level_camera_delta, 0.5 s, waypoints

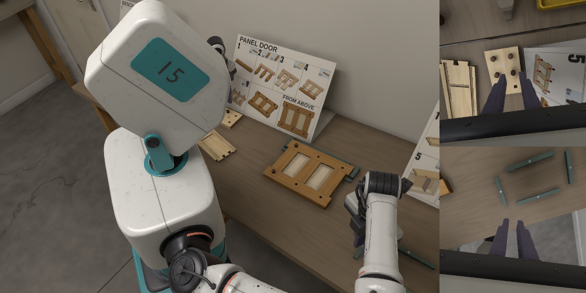R 226 857 400, 0 100 0, 39 0 -92, 18. L -118 925 1086, 0 100 0, 65 0 76, 28. Base. Camera 994, -11 73 67, 99 15 0

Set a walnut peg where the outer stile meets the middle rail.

R500499501500500500500 L500538500500500500500 B500500500
